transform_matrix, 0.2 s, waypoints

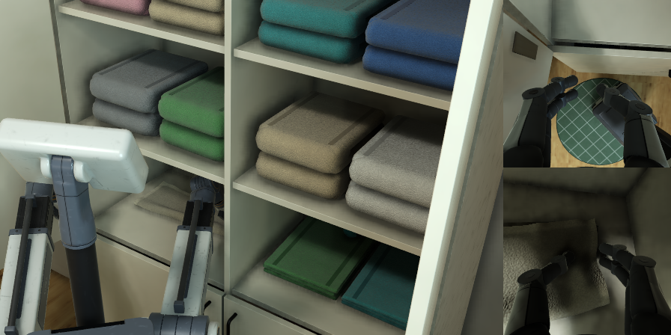R 600 -440 887, 31 -55 -77, -70 -68 21, 36, tips 0 -27 145, 12 26 147, -12 26 147. L 576 52 947, 26 -26 -93, -71 -71 0, 26, tips 0 22 145, 12 -21 147, -12 -21 147. Camera -979 -85 2026, 84 -20 -51, -21 -98 2
right matrix: 0.646 -0.699 0.306 0.600 -0.477 -0.683 -0.554 -0.440 0.596 0.212 -0.775 0.887; gripper: 0.036; thumb: 0.000 -0.027 0.145; index: 0.012 0.026 0.147; middle: -0.012 0.026 0.147
left matrix: 0.658 -0.705 0.263 0.576 -0.654 -0.709 -0.263 0.052 0.373 0.001 -0.928 0.947; gripper: 0.026; thumb: 0.000 0.022 0.145; index: 0.012 -0.021 0.147; middle: -0.012 -0.021 0.147

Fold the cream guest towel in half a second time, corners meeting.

right matrix: 0.627 -0.715 0.310 0.598 -0.489 -0.671 -0.558 -0.442 0.607 0.197 -0.770 0.887; gripper: 0.038; thumb: 0.000 -0.029 0.145; index: 0.012 0.027 0.147; middle: -0.012 0.027 0.147
left matrix: 0.657 -0.706 0.265 0.576 -0.654 -0.709 -0.264 0.052 0.374 0.001 -0.927 0.947; index: 0.012 -0.022 0.147; middle: -0.012 -0.022 0.147
